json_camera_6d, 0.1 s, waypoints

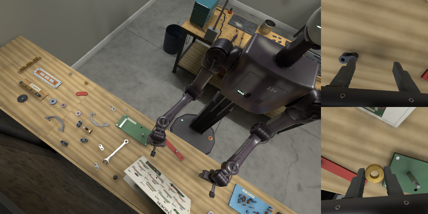R -34 245 1046, -11 42 90, -98 -21 -2, 33. L 285 450 1011, -11 41 90, -90 -43 9, 66. Base. Camera 1967, 11 -42 -90
{"right": {"position": [-0.034, 0.245, 1.046], "rotation": [-0.184, 0.882, -0.434, -0.977, -0.214, -0.021], "gripper": 0.033}, "left": {"position": [0.285, 0.450, 1.011], "rotation": [-0.426, 0.802, -0.418, -0.898, -0.432, 0.086], "gripper": 0.066}, "base": [0.000, 0.000, 0.000]}

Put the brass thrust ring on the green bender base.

{"right": {"position": [-0.096, 0.190, 1.063], "rotation": [-0.187, 0.883, -0.430, -0.976, -0.216, -0.020], "gripper": 0.027}, "left": {"position": [0.285, 0.451, 1.011], "rotation": [-0.434, 0.798, -0.418, -0.894, -0.438, 0.090], "gripper": 0.066}, "base": [0.001, 0.000, 0.001]}
